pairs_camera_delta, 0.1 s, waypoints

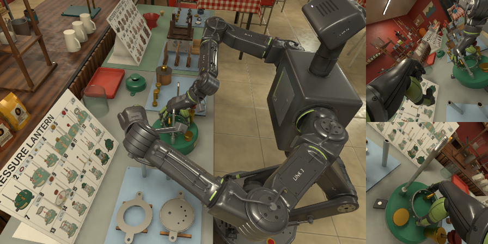R -30 4 1000, -6 70 71, -99 -10 2, 86, tips 15 -3 125, 23 99 126, 6 98 126, -11 43 56, -22 42 51. L -135 21 765, -15 40 90, 27 90 -35, 28, tips 16 -17 107, 16 -76 108, 6 -44 74, -10 -40 66, -21 -39 59. Base. Camera 808, 5 -71 -71

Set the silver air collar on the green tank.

R: position x=+0 y=-1 z=-1 rotation rx=-0.1 ry=+0.3 rz=-0.3 grip=-14 thumb thumb_x=+0 thumb_y=+12 thumb_z=+1 index index_x=-1 index_y=-4 index_z=+1 middle middle_x=+0 middle_y=-7 middle_z=+0 ring ring_x=+1 ring_y=-1 ring_z=+0 little little_x=+0 little_y=+0 little_z=+0 | L: position x=+0 y=-1 z=+1 rotation rx=+0.0 ry=-0.2 rz=-0.1 grip=+5 thumb thumb_x=+1 thumb_y=+5 thumb_z=+7 index index_x=-2 index_y=-7 index_z=+8 middle middle_x=+0 middle_y=+0 middle_z=-1 little little_x=-1 little_y=+0 little_z=+0 | base forward=+0 left=+0 turn_left=+0.0
